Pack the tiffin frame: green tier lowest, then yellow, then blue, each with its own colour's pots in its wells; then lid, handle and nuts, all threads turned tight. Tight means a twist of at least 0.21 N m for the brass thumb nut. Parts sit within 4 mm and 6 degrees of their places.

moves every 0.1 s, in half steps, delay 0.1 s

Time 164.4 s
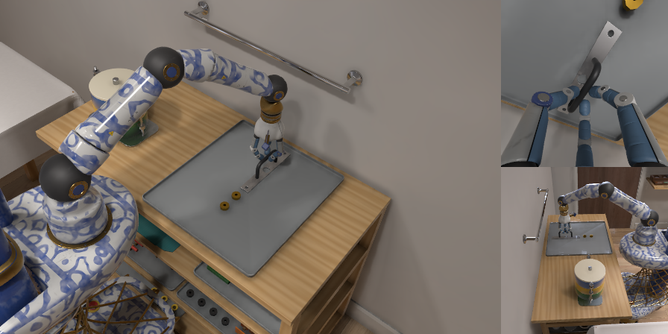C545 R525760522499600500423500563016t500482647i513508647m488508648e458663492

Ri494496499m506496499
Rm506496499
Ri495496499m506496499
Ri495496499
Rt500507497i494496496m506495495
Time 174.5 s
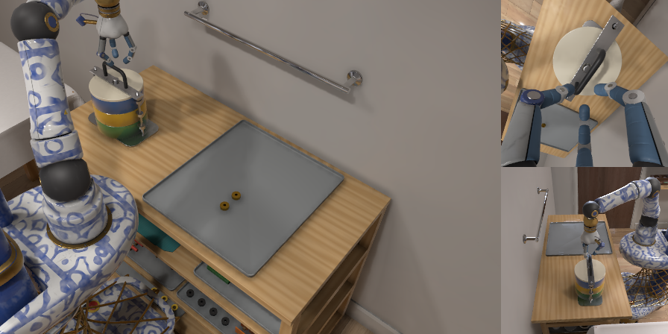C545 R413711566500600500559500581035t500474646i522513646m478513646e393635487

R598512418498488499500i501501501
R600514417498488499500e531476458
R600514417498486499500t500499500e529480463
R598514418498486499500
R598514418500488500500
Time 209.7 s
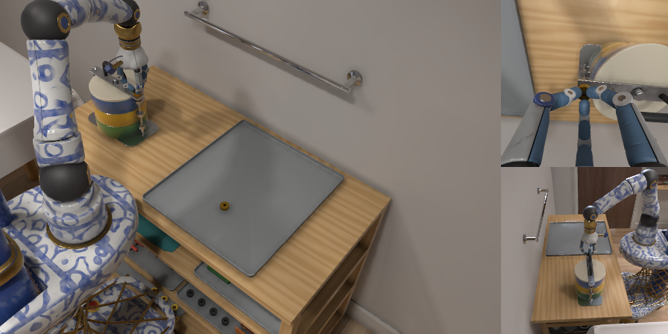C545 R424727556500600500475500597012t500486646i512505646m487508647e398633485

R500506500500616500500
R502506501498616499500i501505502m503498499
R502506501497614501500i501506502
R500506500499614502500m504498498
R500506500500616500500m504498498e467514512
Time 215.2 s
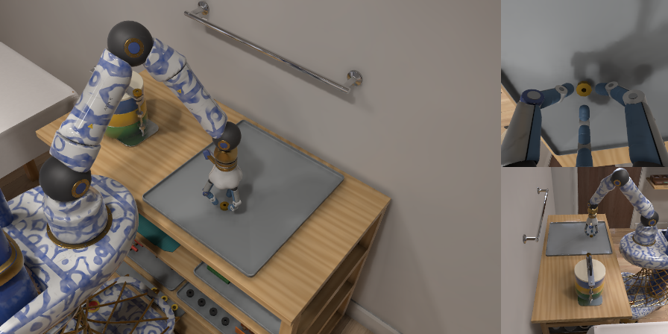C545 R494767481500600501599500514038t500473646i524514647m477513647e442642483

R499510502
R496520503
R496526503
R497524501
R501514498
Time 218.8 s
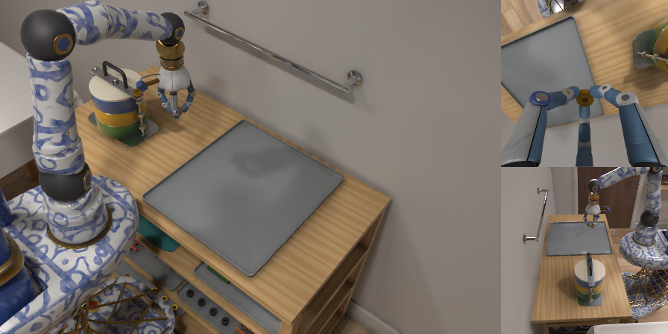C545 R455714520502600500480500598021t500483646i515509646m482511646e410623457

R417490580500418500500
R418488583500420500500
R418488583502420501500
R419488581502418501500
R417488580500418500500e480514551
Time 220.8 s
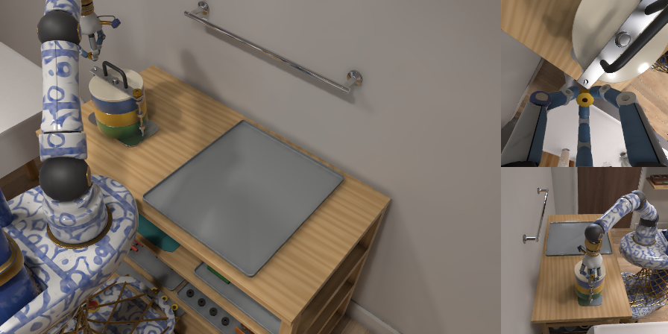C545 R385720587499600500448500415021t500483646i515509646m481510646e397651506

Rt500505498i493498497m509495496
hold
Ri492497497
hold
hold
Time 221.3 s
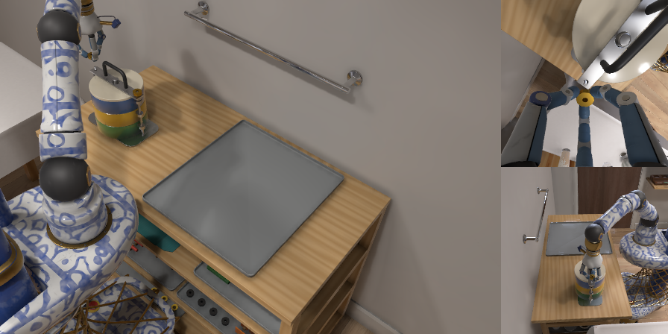C545 R385720587499600501447500415022t500483646i515509646m481510646e397651506

R503514499
R504532500
R503538499
R501534498
R500526500
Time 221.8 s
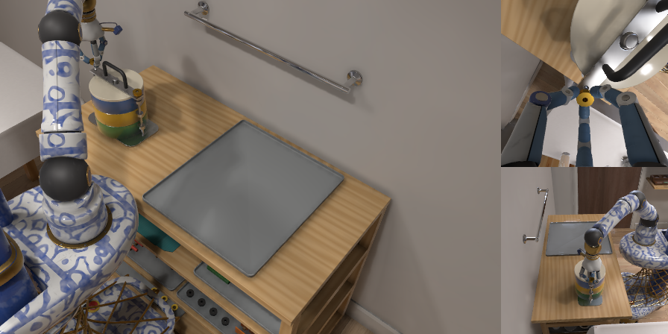C545 R385727587499600501447500415022t500483646i515509646m481510646e397652507

R502516501
R500508500
hold
hold
R500502500500550500500t500506498i491495496m510494495
R500502500500598500500t500507497i490494495m512494494
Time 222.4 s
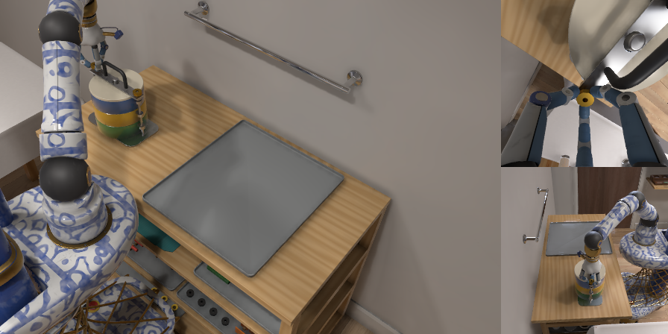C545 R386729587499600501444500417022t500483646i516509646m482511646e396652507

R499502502500618500500t500508497i488494495m512492494
R499502502500620500500i487496494
R498502504502620501500e471504498
R500502504502612501500i486497494m510491494
R500502504500572500500
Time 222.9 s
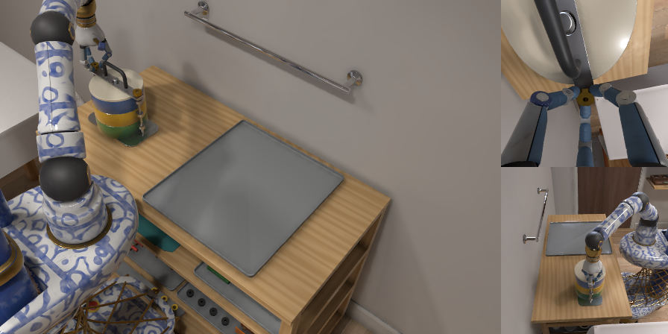C545 R386729587500600501400500510021t500483646i517507646m484511645e390653506

R500502504500528500500t500508496i485498494m508491495
hold
hold
R500500500500500500500
hold
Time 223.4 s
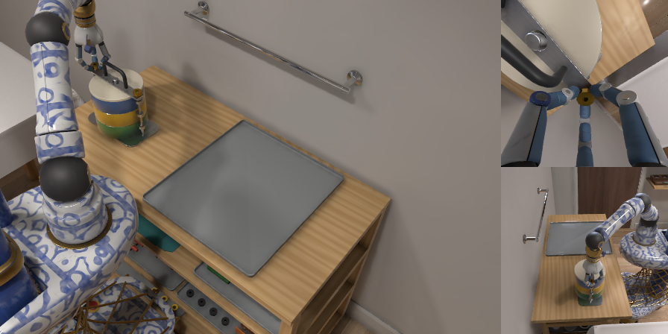C545 R385729587501600501405500531021t500483646i517508646m484511645e390653506

R501500503
hold
R500500500
hold
hold
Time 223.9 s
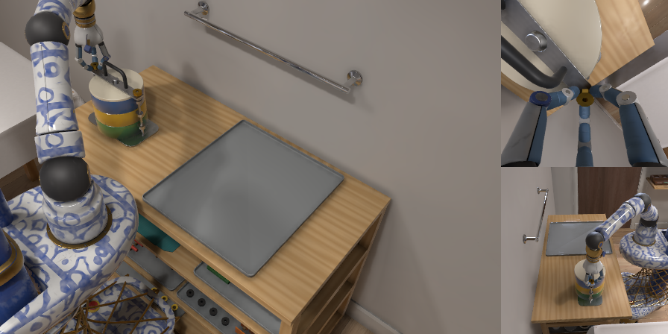C545 R385729586501600501405500531021t500483646i516509646m482510646e390652506

hold
R500500500
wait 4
Rt500505498i493499497m506495497
Rt500501500i499500500m501500500
Rt500499500i501500500m499500500
Rt500498500i501501500m499501500
Rt500498500i502501500m498501500
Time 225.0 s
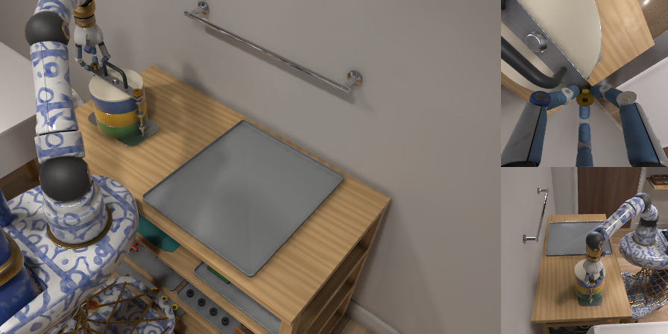C545 R385729587501600501405500531026t500480646i518509646m480511646e390652506

hold
Rt500499500i501501500
Rt500498500i501501500m501499500
R500496500t500498500i501501500m501499500
R500488504499500502500t500498500i501501500
R500480504t500498500i501501500
R499478502499500502500
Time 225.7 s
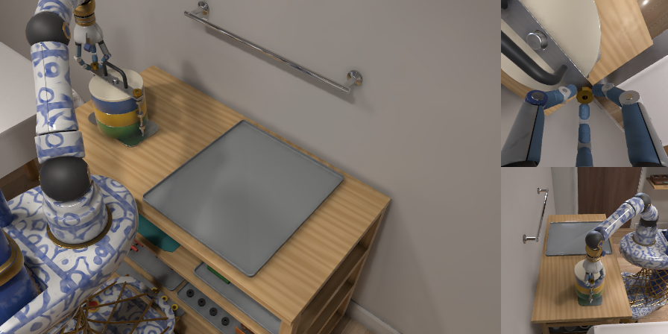C545 R385727587500600500405500531029t500477646i519511646m480511646e390653506

R498480499m500501500
hold
hold
hold
Rt500504500i496498500m503498500
Rt500509500m508495500
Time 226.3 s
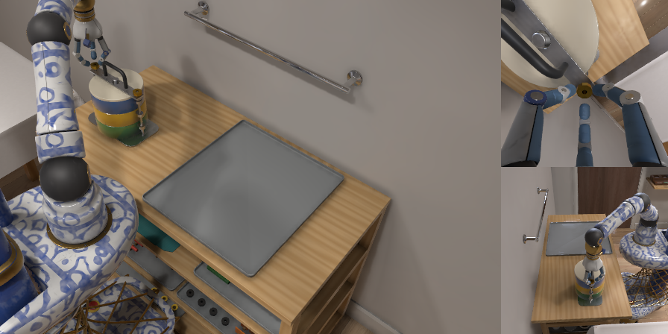C545 R385725587499600500405499531029t500477646i519511646m480512646e390653506

Rt500504500m503498500
Rt500505500i496498500m504498500
Rt500503500i496498500m503498500
Rt500501500i498499500m501499500
Rt500503499i496497498m505497498
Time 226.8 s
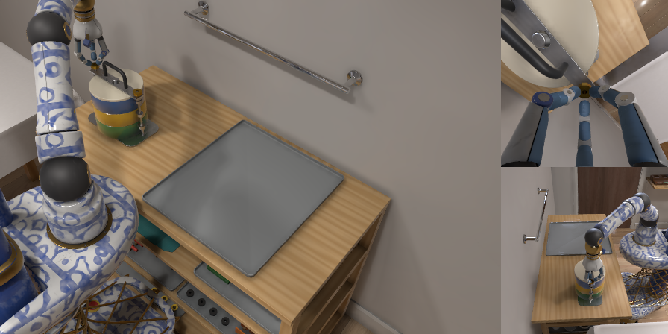C545 R385725587499600500405499531015t500485646i514508646m487508646e390653506

Rt500501500i499499500m501499500
R500498500500478500500t500502499i497498499m503498499
R500498500500432500500t500505498i493496497m506496497
R500500500500394500500t500500501i500500501m499500501
R500500500500382500500t500501500i499500500m501500500
R500500500500380500500t500497501i504502502m496502502
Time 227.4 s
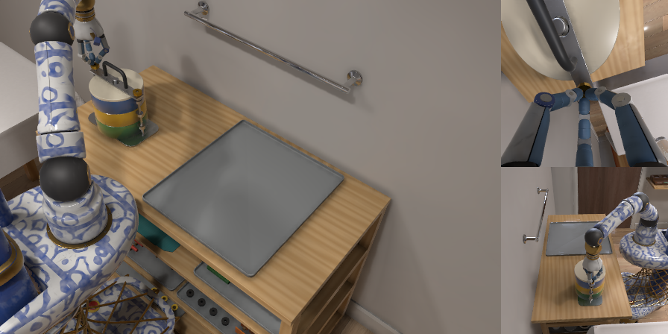C545 R385725587499600500403499476006t500488646i509505645m491505645e394653507

R500500500501380498500
R500500500501380498500i502501501m498501501e511500501
R500498500500380500500
R500504500500402500500
R502514501500450500500
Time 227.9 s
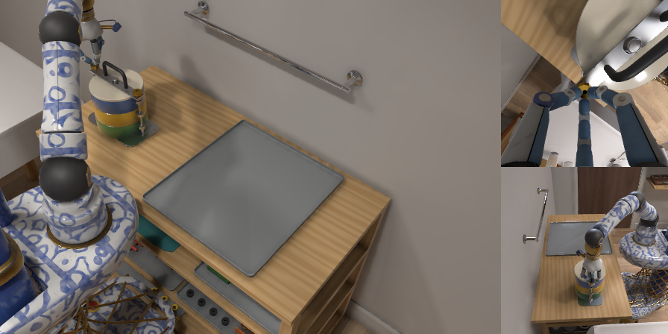C545 R385724587500600499477499403012t500486646i512507646m488507646e398653508

R500516500500508500500
R500512500500568500500
R500512500500606500500
R500512500500620500500i500502501
R500512500500622500500m499501501e476502499
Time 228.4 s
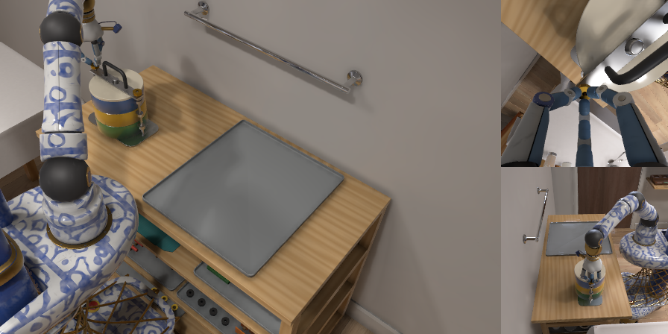C545 R385726587500600500440500420011t500486646i512505646m488506646e396653507

R499512502499624502500e473504499
R499512502499624502500i500503502
R501512503500622500500i500504502m499502502
R501512503498622499500
R499512502498622499500i500505502
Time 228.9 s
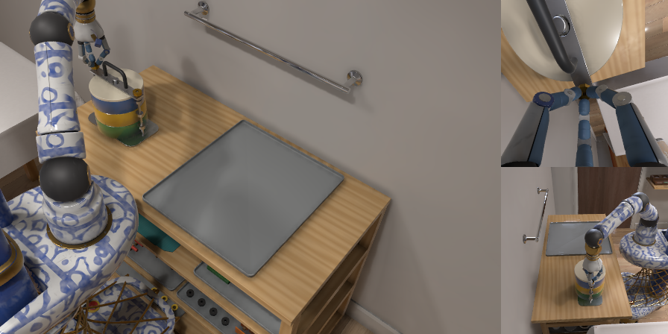C545 R385726587499600500402499518011t500486646i512505646m489506646e391653507

R499512502500622500500
R500512500500622500500m498502502e474506498
R499512502499624502500i499506502e473508499
R499514502499624502500e475510500
R502514501499622502500i500506502e477510501
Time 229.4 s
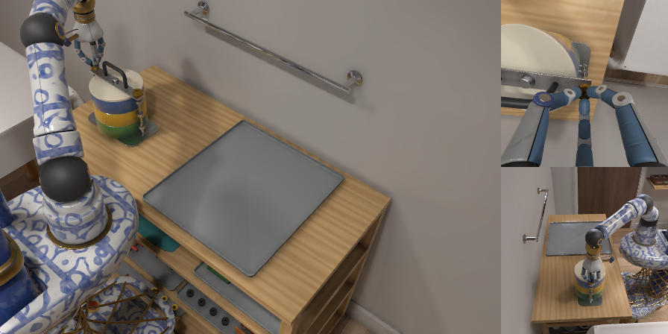C545 R385726587499600501473499596010t500486646i512505646m489506646e385654506

R502514501497622501500i500507502m498503502
R499514502498622499500m497503502
R499514502500622500500
R501514503499624502500i501507502
R501514503499624502500
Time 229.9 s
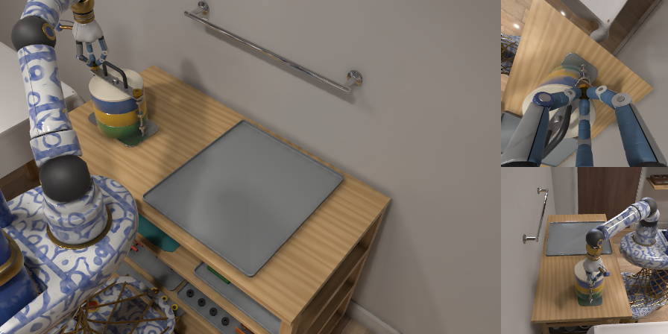C545 R385726587500600501574499568011t500486646i511506646m488507646e380656506

R502514501499622502500e473516504
R502514501500622500500i502507502
R502514501500622500500
R502514501499622502500i502507502
R502514501499624502500
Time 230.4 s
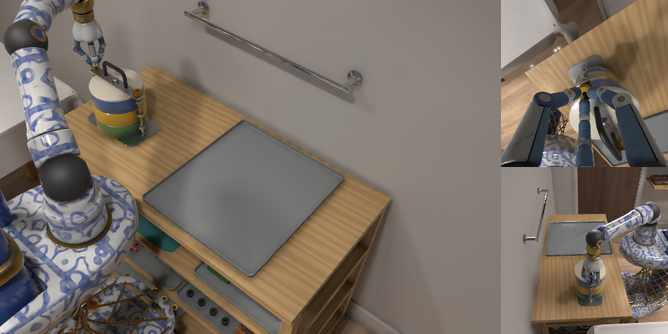C545 R385726587501600501593500464011t500486646i511507646m488507646e375660507

R502514501499624502500i503507502m497503503
R500512500500622500500e479520505
R502512501500622500500e479522505
R501514503500600500500m496503503e484518505
R501514503500554500500e489512503
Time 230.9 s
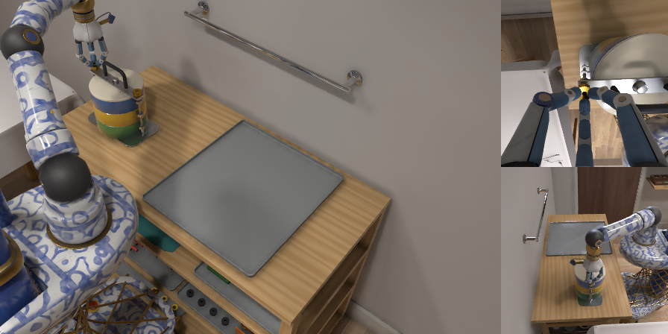C545 R385726587500600500511500401012t500486646i511509646m489507646e371664508

hold
Ri504504503
Rm495502503
R500508500i504503503
R500500500
R500494500500480500500i505503502
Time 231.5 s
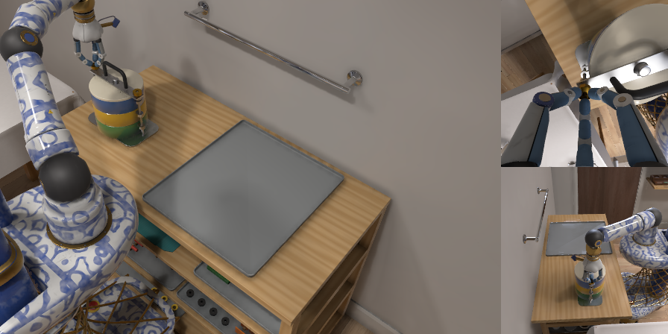C545 R385726587500600500497500400012t500486646i511509647m489507647e371664508

R500494500500434500500i504501501m495502502
R500496500500396500500i499497499
R500498500500382500500i497496498m502499498
R500500500501382498500m504498498
R500498500501382498500e511488497
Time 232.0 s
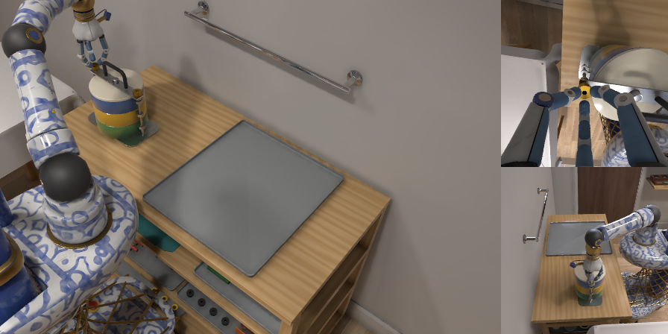C545 R385725587500600499567499426015t500486646i513508647m485508648e375660507

R500498500500380500500m502499499
R500500500500380500500
R500500500500380500500
R500500500500380500500e514490499
R500498500500382500500
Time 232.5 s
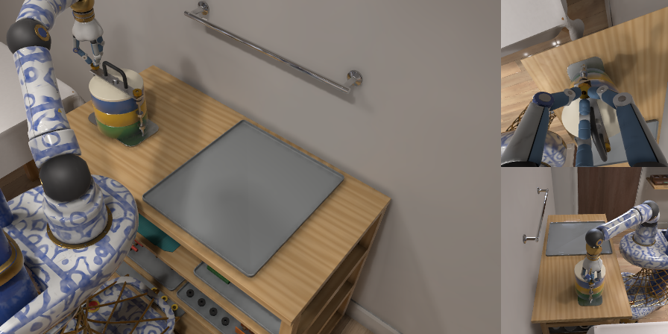C545 R385725587500600500596499527012t500486646i512507647m488507647e379657506

R500500500500382500500
R500500500500380500500
R501500498500380500500
R501500498500380500500
R500498500501380498500e515496501
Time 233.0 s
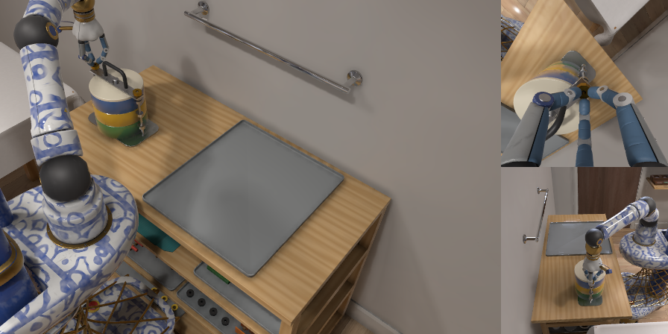C545 R385725587499600501518500598012t500486646i512507647m488507647e385654506

R500500500501380498500
R500500500498382499500
R500498500498382499500
R500500500500380500500
R500500500500380500500e515496501
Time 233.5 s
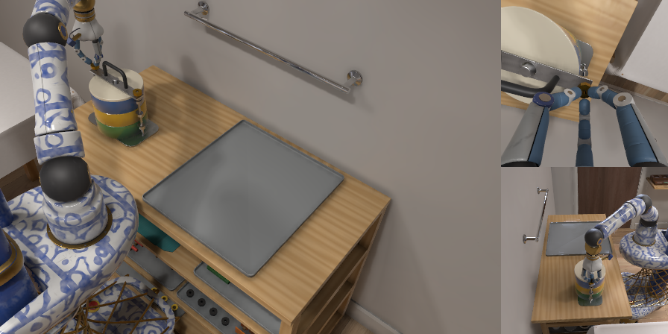C545 R385725587499600500420500560012t500486646i512507647m488507647e390653506

R500500500500382500500
R500500500500382500500
R501498498501380498500
R500498500501380498500
R500500500500380500500
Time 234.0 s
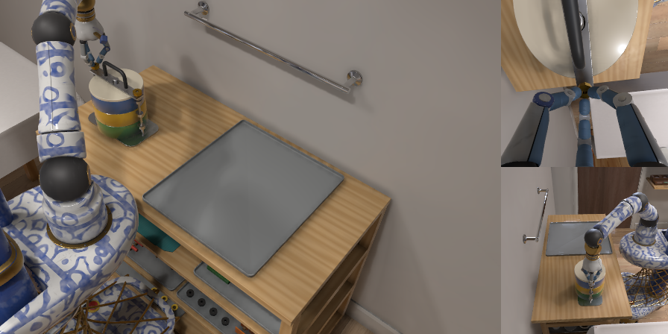C545 R385725587500600500411500455012t500486646i512507647m488507647e394653507

R500502500500382500500e512502502
R500500500500382500500
R498502499500402500500
R503512499500448500500
R501514498500508500500
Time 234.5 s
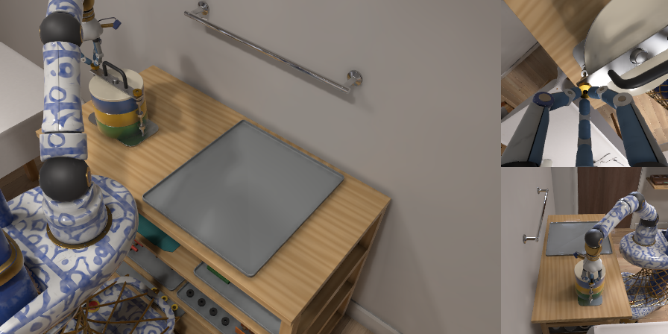C545 R385725587500600499488499401012t500486646i512507647m488507647e398653508

R500510500500568500500
R499510502500606500500
R499510502500620500500
R499510502500622500500m499500501
R499510502500624500500i499502501e474502498
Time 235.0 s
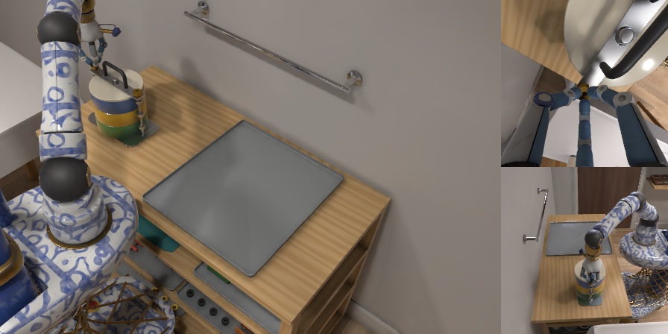C545 R385726587500600500424500435012t500486646i513506646m489507646e395653507

R499510502500624500500e472502497
R499510502500622500500e476502499
R501510503499622502500m498501501e479504498
R501510503499622502500i499503501e479506498
R502510501500622500500i499504502
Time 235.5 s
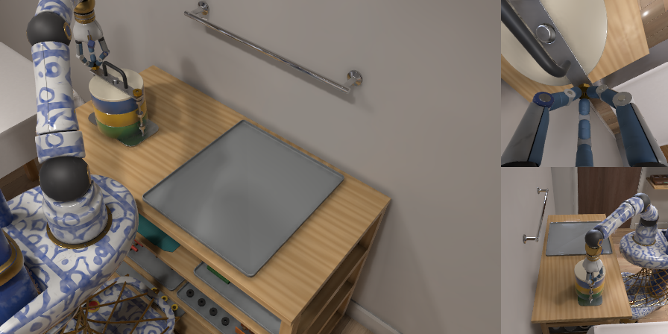C545 R385726587499600500408499539011t500486646i513505646m489506646e389653507

R502508501500622500500m498502502
R502510501500624500500i499505502
R501510503500624500500
R501510503500622500500
R501510503499622502500i499505501e474514502
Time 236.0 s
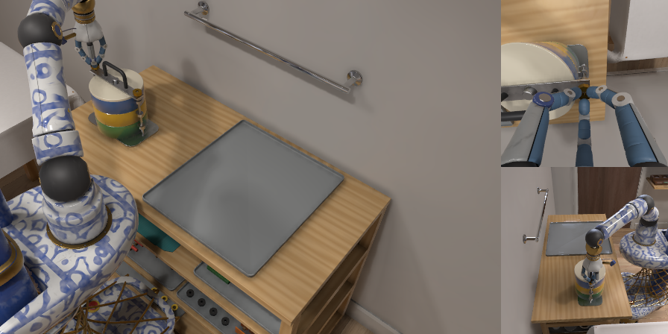C545 R385726587500600501494499600011t500486646i512505647m488506646e384654506

R502510501499622502500i500506501
R502510501499622502500m498503501
R500510500500622500500
R499510502498624499500m497503502
R499510502499624502500
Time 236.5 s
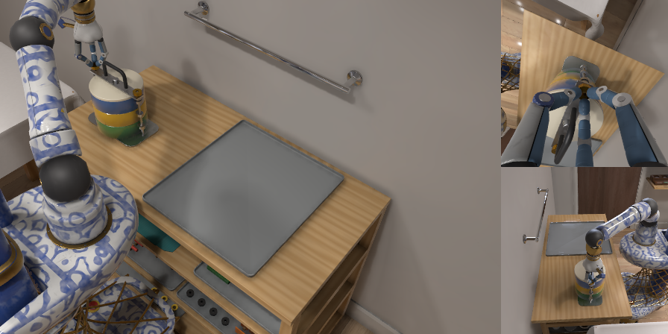C545 R385726587500600501587499550011t500486646i511507646m489507646e378657506

R501510503499622502500i501505502m497502502e476520503
R502510501499622502500i502504502
R499510502500622500500
R500510500500622500500i503504502m497501502
R500510500500622500500
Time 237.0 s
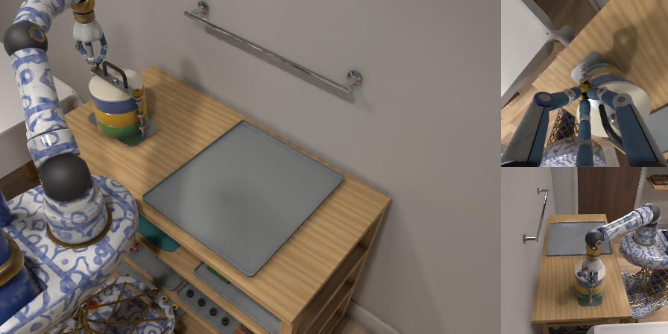C545 R385726587501600500583499444011t500486646i510508646m488508646e374661507

R500510500500622500500i504503502
R499510502500622500500e480522503
R499510502500600500500e482520504
R499510502502554501500m496501503e489510503
hold
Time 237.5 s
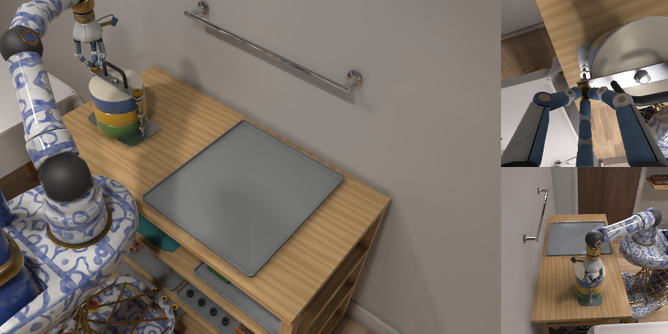C545 R385726587501600499500499400011t500486646i511508646m489508646e371664508

R499510502500504500500i504503503m495500503
hold
Ri505502502
R499506502m494499502
R499500502
R500494500500480500500
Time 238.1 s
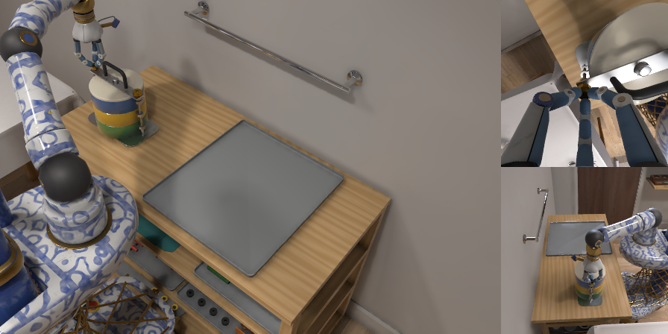C545 R385726587500600500497500400012t500486646i512508647m489508647e371664508

R500494500500434500500
R500496500500396500500i499498499m500501500
R500498500501382498500i497498499m503500499
R500500500501380498500i497498498m504500498e509488496
R500500500500380500500
